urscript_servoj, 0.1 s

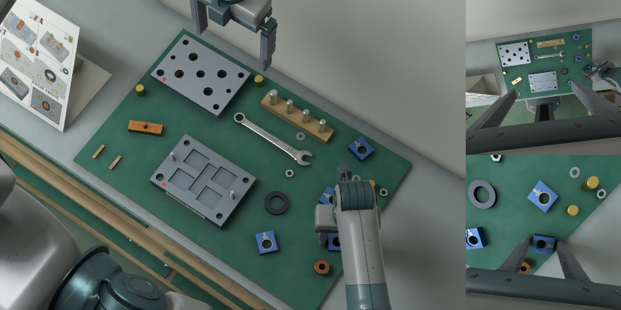R joints 33 56 -50 103 60 -86 6, 515 -398 34, -1 1 -100, 52 -86 -1, 64. L joints 110 4 -88 80 -71 96 -102, 579 -85 479, 0 0 -100, 0 -100 0, 128. Torso joints 830. Base. Camera -10 -527 1658, 32 25 -92, 57 -82 -3
servoj([0.5708, 0.9706, -0.8681, 1.7975, 1.0463, -1.5000, 0.1082]) # right
rq_move(128) # right
servoj([1.9175, 0.0700, -1.5358, 1.4032, -1.2393, 1.6833, -1.7828]) # left
rq_move(0) # left
set_torso([0.830])
set_base([0.000, 0.000, 0.0000])

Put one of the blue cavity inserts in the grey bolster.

servoj([0.5663, 0.9732, -0.8668, 1.8031, 1.0408, -1.4929, 0.1114]) # right
rq_move(184) # right
set_base([0.000, 0.000, -0.0004])
